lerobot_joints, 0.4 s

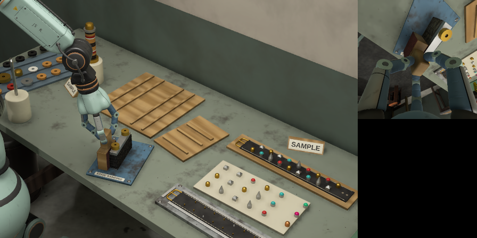R joints 49 -13 140 4 32 20, 181 -256 111, 7 -25 -97, 32 -91 26, 26, tips 0 -14 145, 23 9 146, -22 9 146. Torso joints 147. Base. Camera -756 -1235 1133, 65 49 -58, 62 -78 2
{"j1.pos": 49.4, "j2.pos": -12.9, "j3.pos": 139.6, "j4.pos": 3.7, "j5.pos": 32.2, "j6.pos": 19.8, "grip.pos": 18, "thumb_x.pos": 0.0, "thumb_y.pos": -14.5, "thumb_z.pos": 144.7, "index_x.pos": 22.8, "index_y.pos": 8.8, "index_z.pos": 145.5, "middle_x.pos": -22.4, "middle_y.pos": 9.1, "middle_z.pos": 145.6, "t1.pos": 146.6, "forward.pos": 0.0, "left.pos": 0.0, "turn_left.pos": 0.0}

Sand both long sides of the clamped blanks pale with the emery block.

{"j1.pos": 33.0, "j2.pos": -8.1, "j3.pos": 133.0, "j4.pos": -8.9, "j5.pos": 33.2, "j6.pos": 46.1, "grip.pos": 8, "thumb_x.pos": 0.0, "thumb_y.pos": -11.0, "thumb_z.pos": 143.2, "index_x.pos": -12.3, "index_y.pos": 3.8, "index_z.pos": 126.5, "middle_x.pos": 13.5, "middle_y.pos": 1.2, "middle_z.pos": 124.6, "t1.pos": 146.6, "forward.pos": -0.1, "left.pos": 0.1, "turn_left.pos": 0.0}
